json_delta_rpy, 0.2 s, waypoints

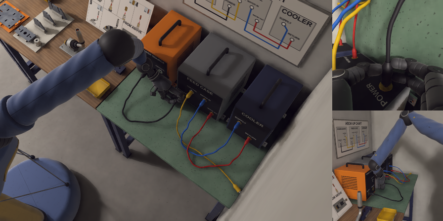R 585 -812 868, -16 -69 -71, 24 67 -71, 15, tips 0 -21 158, 15 15 159, -15 18 159. Base. Camera -155 -974 2281, 43 13 -90, 28 -96 -1

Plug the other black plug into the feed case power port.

{"arm": {"position": {"x": 1.9, "y": -0.8, "z": 0.1}, "rotation": {"roll": 0.0, "pitch": 0.0, "yaw": -0.1}, "grip": 0.00, "thumb": {"thumb_x": 0.0, "thumb_y": 10.8, "thumb_z": -5.8}, "index": {"index_x": 0.0, "index_y": -10.9, "index_z": -5.8}, "middle": {"middle_x": 0.0, "middle_y": -9.9, "middle_z": -4.6}}}
